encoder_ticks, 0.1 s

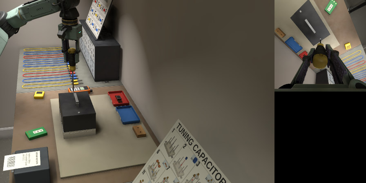R joints -76 112 59 105 -119 -111 -95, 608 122 295, 4 4 -100, -81 58 -1, 32. Torso joints 618. Base. Camera 473 -1078 750, 31 84 -45, 95 -31 7
1184,3327,2714,3243,697,781,969,32,618,0,0,2048

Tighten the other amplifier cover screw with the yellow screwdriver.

1184,3315,2714,3255,704,786,1042,23,618,0,0,2048
